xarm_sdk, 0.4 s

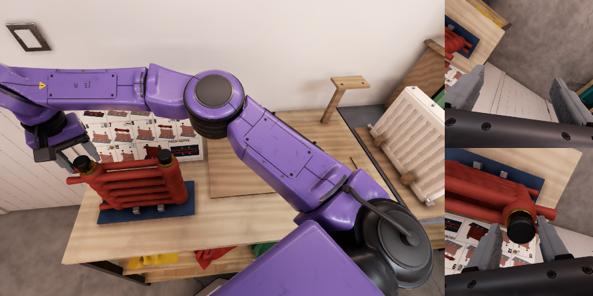R 549 91 272, 0 0 -100, -3 100 0, 50. L 469 372 460, 0 0 -100, 0 100 0, 94. Base. Head -33 52. Camera 114 -41 695, 52 -34 -78, -54 -84 0
right.set_servo_cartesian([549.5, 91.0, 271.8, 179.8, 0.1, -178.1])
right.set_gripper_position(451)
left.set_servo_cartesian([468.8, 372.0, 460.3, 180.0, 0.0, -180.0])
left.set_gripper_position(850)
base.move(0.0, 0.0, 0.0)
head.move(-32.9, 51.7)

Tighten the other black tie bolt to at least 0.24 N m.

right.set_servo_cartesian([550.1, 92.2, 271.6, 179.8, 0.0, -181.0])
right.set_gripper_position(234)
left.set_servo_cartesian([468.8, 372.4, 460.2, 180.0, 0.0, -180.0])
base.move(0.1, 0.1, 0.0)
head.move(-32.8, 51.7)
